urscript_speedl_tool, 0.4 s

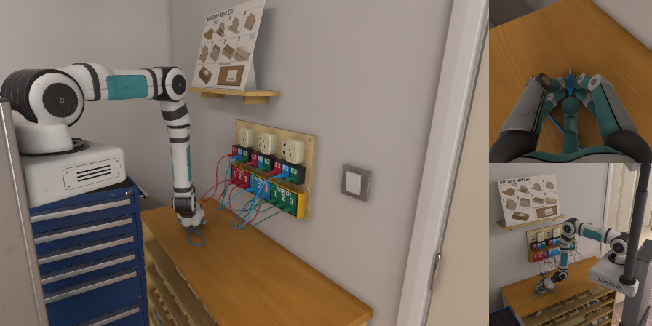R -201 579 1193, 1 64 76, 59 62 -53, 20, tips 0 -18 147, 17 -5 147, 10 11 146, 12 -17 93, -14 -7 146. Camera 593, 0 26 97, 100 -2 0

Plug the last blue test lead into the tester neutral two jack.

speedl(in_tool([0.000, 0.000, 0.001, 0.00, 0.00, 0.00]), a=5)
rq_move(236)
set_thumb([0.000, 0.000, 0.000])
set_index([0.000, 0.000, 0.000])
set_middle([-0.025, -0.037, -0.025])
set_ring([0.000, 0.000, 0.000])
set_little([0.040, 0.010, -0.019])
